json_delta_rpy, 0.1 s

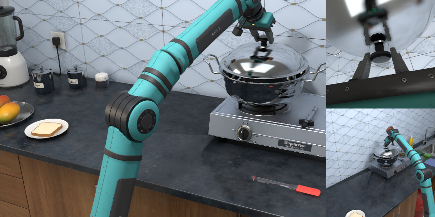R 877 -224 351, 58 -10 -81, 17 98 0, 43. Camera -748 -767 864, 78 47 -41, 49 -87 -6

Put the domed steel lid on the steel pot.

{"arm": {"position": {"x": 0.0, "y": 0.1, "z": -2.9}, "grip": 0.30}}
